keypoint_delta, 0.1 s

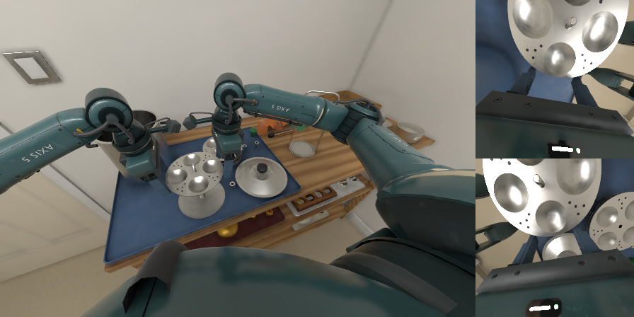R -44 339 320, -12 99 -4, -34 0 94, 70. L -198 341 264, 12 99 5, 35 0 -94, 70. Base. Camera 480, 0 70 71, 100 0 0

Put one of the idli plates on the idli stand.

R496533498496500503497500494 L504532501504499504507501496 B500500500
